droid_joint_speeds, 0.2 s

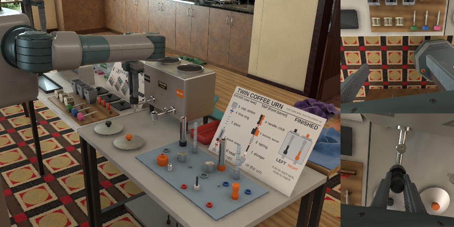R joints 84 9 -96 78 -95 82 -103, 648 26 156, 1 0 -100, -13 -99 0, 25. L joints 124 80 -97 119 -72 110 -138, 418 472 432, 0 0 -100, 0 -100 0, 128. Torso joints 758. Base. Camera -402 -1267 790, 65 64 -41, 71 -71 1

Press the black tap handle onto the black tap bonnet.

[0.00, 0.00, 0.00, -0.02, 0.01, 0.00, -0.02, 1.00, -0.01, -0.01, 0.00, -0.01, 0.00, 0.00, -0.01, 0.00, -0.001, 0.000, 0.000, 0.00]
